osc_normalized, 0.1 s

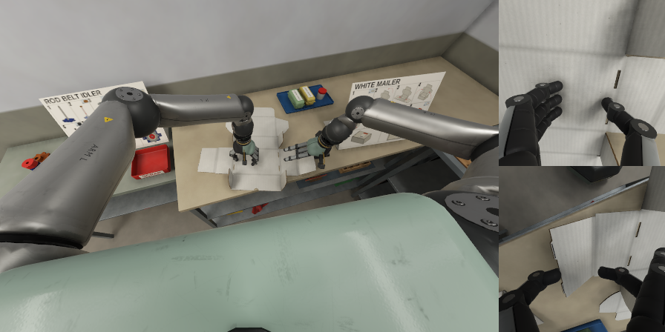R 448 -341 55, 17 9 -98, 19 97 12, 51, tips 0 -38 130, 23 102 129, 0 30 130, -23 102 129. L 511 -67 21, 0 -1 -100, 22 98 -1, 61, tips 0 40 145, 23 -37 147, 0 -39 147, -23 -39 147. Base. Head -11 62. Camera 115 -16 698, 46 -8 -88, -18 -98 0

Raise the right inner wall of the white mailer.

[0.017, 0.090, 0.055, 0.069, -0.015, 0.012, 0.35, 0.000, 0.007, -0.001, 0.000, 0.000, 0.000, 0.000, 0.000, 0.000, 0.000, 0.000, 0.000, 0.000, 0.000, 0.000, 0.000, 0.000, 0.000, 0.03, 0.000, 0.000, 0.000, 0.000, 0.000, 0.000, 0.000, 0.000, 0.000, 0.000, 0.000, 0.000, 0.000, 0.000, 0.000, 0.000, 0.000]
